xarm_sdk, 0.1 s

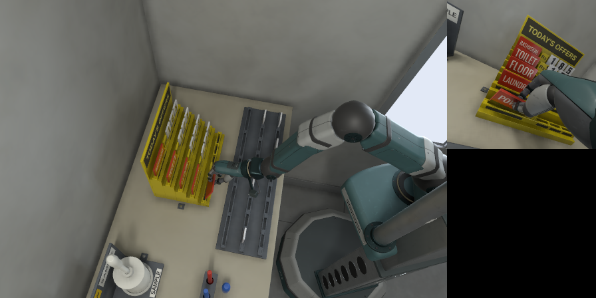R 282 586 63, -1 45 -89, 58 73 37, 0, tips 16 40 124, 17 56 125, 7 45 63. Base. Camera -200 691 1245, 45 -13 -88, -22 -98 3
arm.set_servo_cartesian([281.9, 586.5, 62.8, 157.7, -15.4, 148.0])
arm.set_gripper_position(0)
arm.move_thumb(15.9, 39.6, 124.0)
arm.move_index(16.8, 56.1, 124.6)
arm.move_middle(6.6, 44.6, 62.7)
base.move(0.0, 0.0, 0.0)

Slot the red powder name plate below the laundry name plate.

arm.set_servo_cartesian([284.6, 592.2, 62.2, 164.5, -14.3, 146.3])
arm.move_thumb(16.5, 49.0, 120.8)
arm.move_index(17.9, 48.0, 121.6)
arm.move_middle(6.6, 44.6, 62.6)
